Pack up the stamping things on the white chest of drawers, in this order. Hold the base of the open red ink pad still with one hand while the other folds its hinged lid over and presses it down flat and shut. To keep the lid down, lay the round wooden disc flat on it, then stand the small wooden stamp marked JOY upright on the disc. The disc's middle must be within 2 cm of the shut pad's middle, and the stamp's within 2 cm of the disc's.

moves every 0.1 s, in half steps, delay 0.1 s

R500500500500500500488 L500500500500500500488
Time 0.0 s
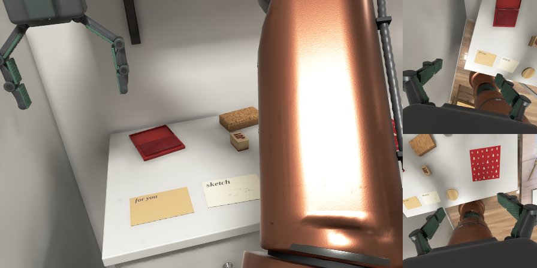C529 R576537396500600500598500522138e648497353 L446547367500600500598500521138e525503336

R492512506504496502500 L492516496
R482532519509490508500 L479540489501498502500
R463560534515482513500 L463574485503496500500
R445580547522476518500 L453602485504494502500e487526525
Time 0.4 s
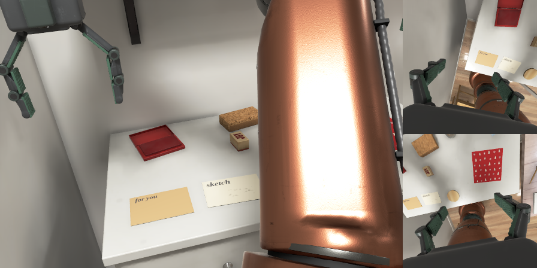C529 R574539398498600503597502525126e648497354 L444551366500600500598500522126e525504337

R431592551526472520500 L453618498504492502500e482534532
R418592548528472524500 L458626517504490502500e483542536
R409590542527472525500 L471620545504490502500e486552541
R404588539526472523500 L487612571505490504500e490558543
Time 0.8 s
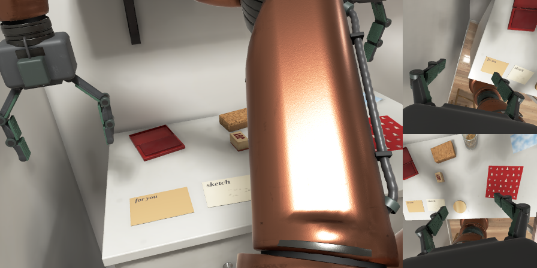C529 R563555406485598515591508540126e651502358 L437570367499600503596500527126e522509342

R401582536526472523500 L505594595505490504500e501560540
R405572528526472523500 L519576609507490502500e508560537
R409562522527470525500 L532558620507490502500e510552530
R412556517527470525500 L538544625507490502500e510548525
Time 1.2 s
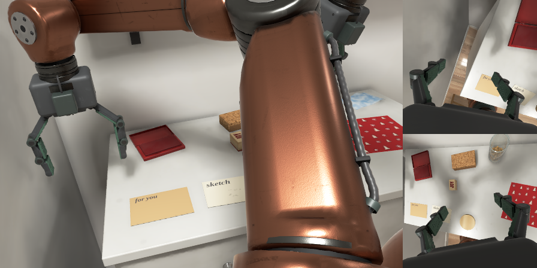C529 R547568412470592525582512556126e649508364 L437586383498600505595500532126e521519349

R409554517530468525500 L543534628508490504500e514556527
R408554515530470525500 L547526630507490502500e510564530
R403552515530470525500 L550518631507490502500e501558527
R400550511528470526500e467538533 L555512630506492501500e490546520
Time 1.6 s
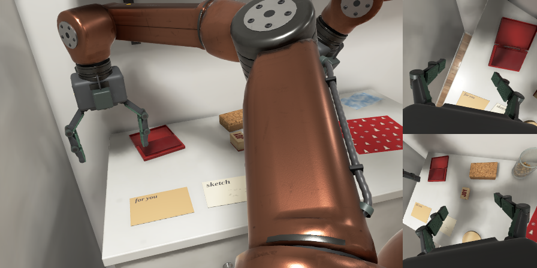C529 R531578415453582533569512571126e646513369 L445592405496600508592501538126e522529354

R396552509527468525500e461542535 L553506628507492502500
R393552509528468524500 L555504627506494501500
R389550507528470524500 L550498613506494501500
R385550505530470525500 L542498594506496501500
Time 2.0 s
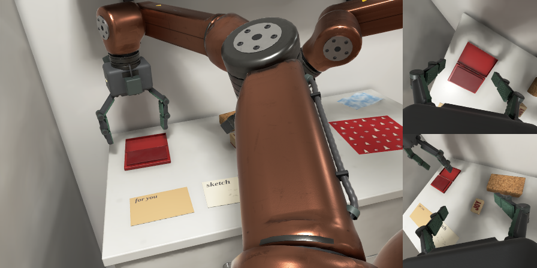C529 R514587417436569534554508584126e640520375 L454594426494599510591501542126e519537358

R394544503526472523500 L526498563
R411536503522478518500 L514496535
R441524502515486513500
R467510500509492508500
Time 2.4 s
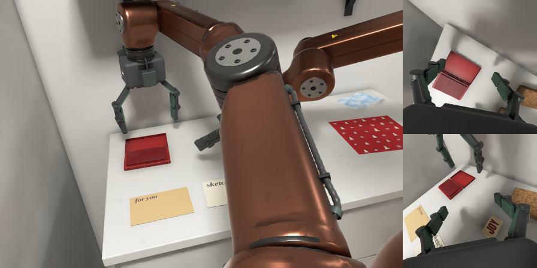C529 R497594418424556532540501592126e630530381 L459594437494599511590501544126e513542360

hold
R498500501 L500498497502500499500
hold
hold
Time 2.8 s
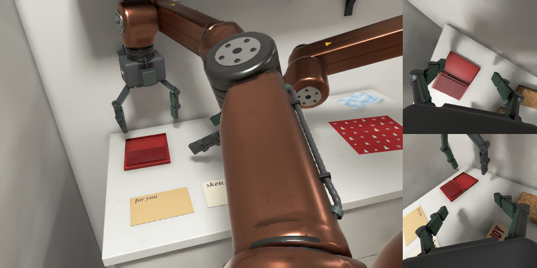C529 R494595418421553532538500593126e627532382 L459594437494599512590500544126e513541359

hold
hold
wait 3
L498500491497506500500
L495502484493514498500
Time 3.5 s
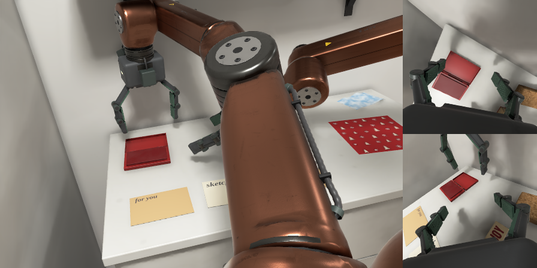C529 R494595418421553532538500593126e627532382 L459594437494599512590500544126e513541359

L491506472489524496500
L487510467486530495500
L486512463486534495500
L487516467485534497500
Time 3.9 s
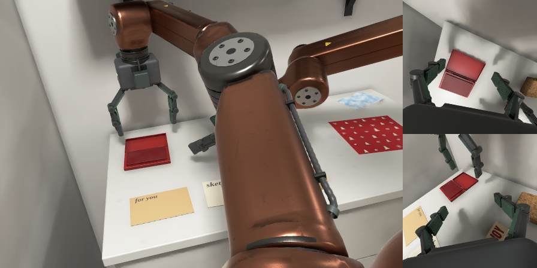C529 R494595418421553532538500593126e627532382 L457595433497600507595500531126e511541359

L490530480489524496500
L490544497493514498500
L495544509
L497532510500502500482
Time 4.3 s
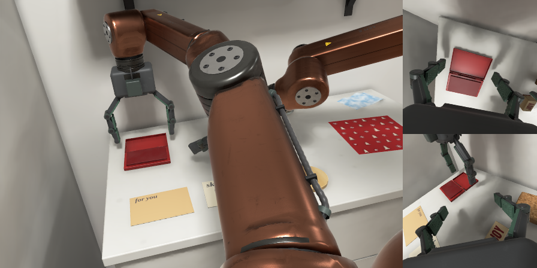C529 R494595418421553532538500593126e627532382 L455600430500600501598500518126e508544360

L499516506
hold
hold
hold
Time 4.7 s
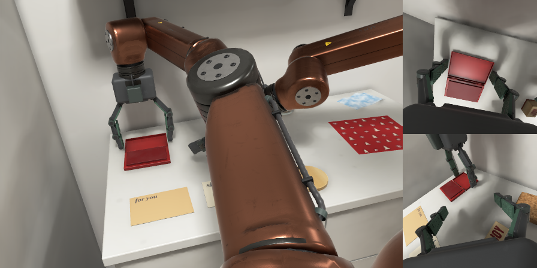C529 R494595418421553532538500593126e627532382 L455604431500600501599500517111e506547361

L500500500500500500497
L500500500500498500500
L500500500498488501500
L500500500497478500500
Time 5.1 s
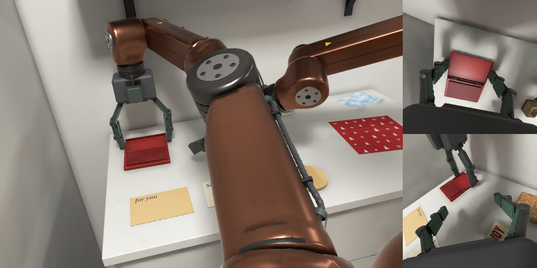C529 R494595418421553532538500593126e627532382 L455604431500600501598500518110e506547361

L500500500497466500500
L500500500496458498500
L500500500496452498500
L500500500496450498500
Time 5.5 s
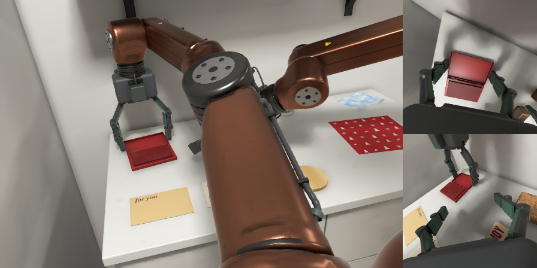C529 R494595418421553532538500593126e627532382 L455604431500600499593500537110e504548361

L500500497496450498500
L502500496498452497500
L502500496498452497500
L504498495498452497500
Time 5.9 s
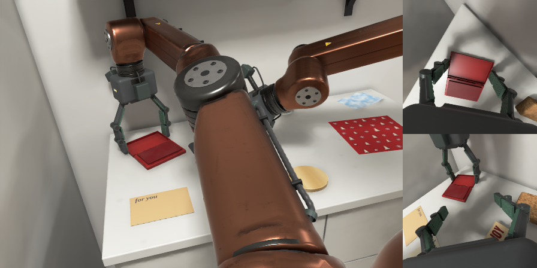C529 R494595418421553532538500593126e627532382 L455604431502600497578500562110e501549361

L504498495498452497500e495490496
L504498492498452497500
L504498492498452497500
L505498491498452497500
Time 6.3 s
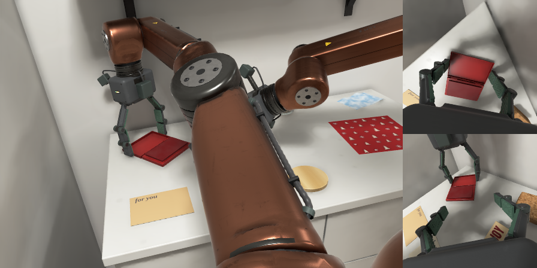C529 R494595418421553532538500593126e627532382 L455604430505600497558500582110e500548361

L507500492498458497500
L507498492500468497500
L505498496500482497500
hold
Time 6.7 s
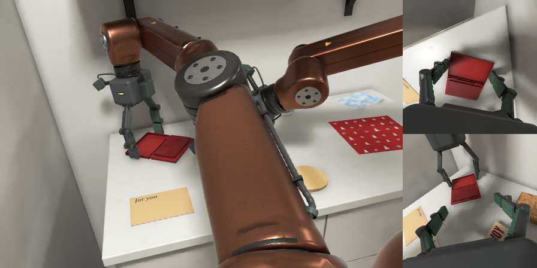C529 R494595418421553532538500593126e627532382 L456604429507600497537500593110e502547361

hold
hold
L500498497500500500500
hold
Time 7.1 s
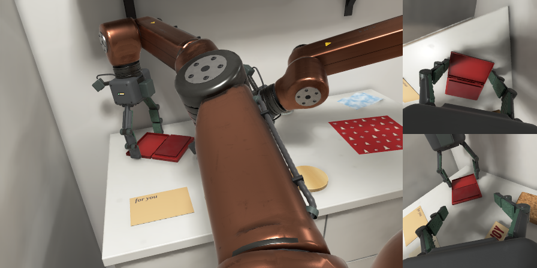C529 R494595418421553532538500593126e627532382 L456604429508600497535500594110e502547361

hold
R470502500500498500500 L500498500
R441508502500496500500
R424528506e434552516 L500500500
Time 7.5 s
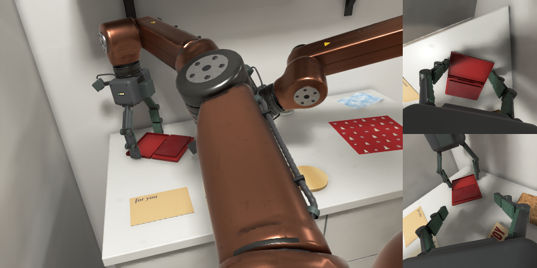C529 R492595418421553532537500593126e627532382 L457603429508600498535500594110e502547361

R432546510500496500500e439550512
R456544509
R476532506501498502475
R490516503
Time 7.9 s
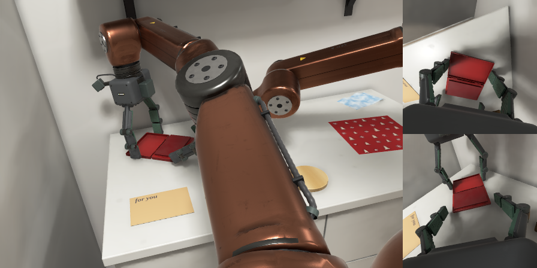C529 R481602419421553529535500594126e616541384 L456604429508600497535500594110e502547361

R497508500500500500500
R498502501
hold
hold
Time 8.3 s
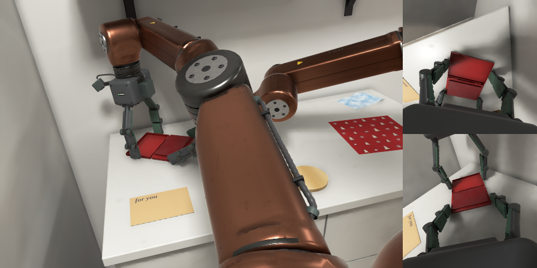C529 R481603419420553529535500594109e615543385 L456604429507600497535500594110e502547361

hold
L503496500503500508500
L503492500506500518500
L504488499512500531500
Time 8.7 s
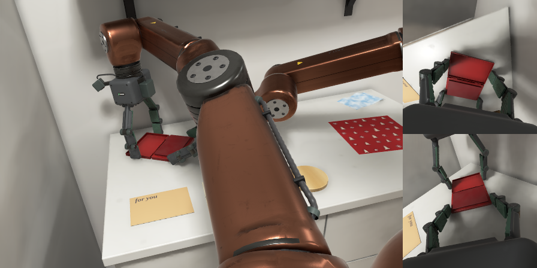C529 R480603419420553529534500594109e615543385 L456604429506600498535500594110e503547361

L506484498515500539500
L508484497516498543500
L509482495515498542500
L512474493511498534500e602508482
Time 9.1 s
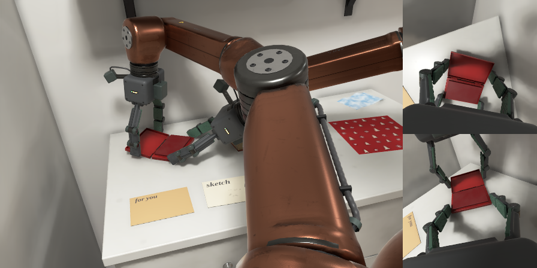C529 R481603420420553529535500594109e615543385 L457602429483598507535500594110e523547360

L518466491507500522500
L527460489501500504500
L535464486495500486500
L542472483490500470500
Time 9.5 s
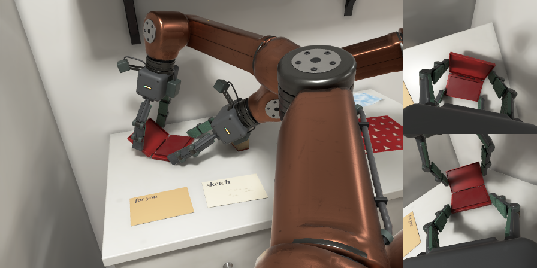C529 R481603420420553529535500594109e615543385 L460596427472595511535500594110e537547357

L551482481484500459500
L554498478483500455500
L553512480483500455508
L542520483485500461506
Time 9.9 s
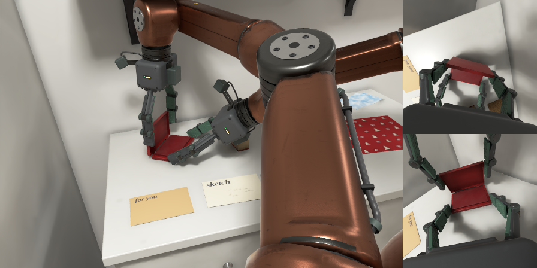C529 R481603420420553529535500594109e615543385 L468593424493600502535500594110e530541357

L529522488488500469508
L515516493493500481506
hold
hold
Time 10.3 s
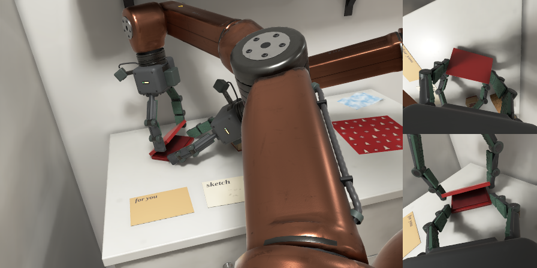C529 R481603420420553529534500594109e615543385 L473596422510599496535501594110e522540359

hold
hold
hold
L500486500502500499510
L500474500502500499508
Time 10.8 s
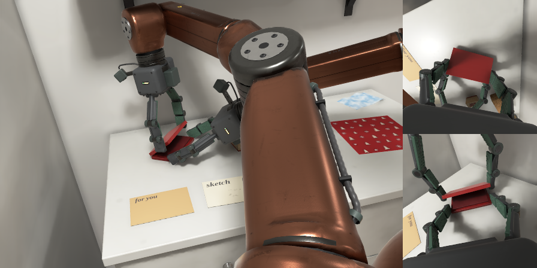C529 R481603420420553529534500594109e615543385 L474596422511599495535501594110e521540359

L502464499e492476493
R500502500500502500506 L502466496501500502460
L502476496500500500460
L500484497500500500460
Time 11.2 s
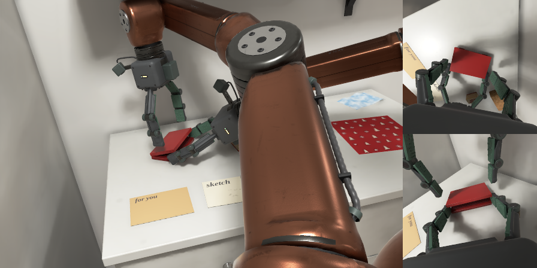C529 R481603420420553529535500594109e615543385 L474592422511599496535500594114e521537358

L500494500500500500460
L500502500500500500460
L500510500500500500466
L500518497
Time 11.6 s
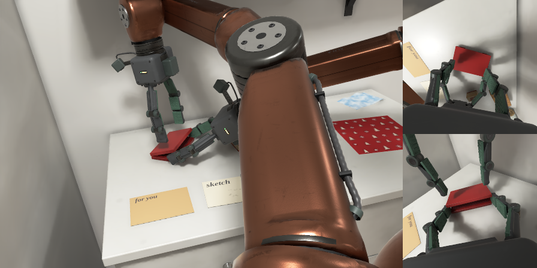C529 R481603420420553530535500594109e615542384 L474590422511599496535500594081e521537357

L503524498
L508526497
L510526497
L510524497
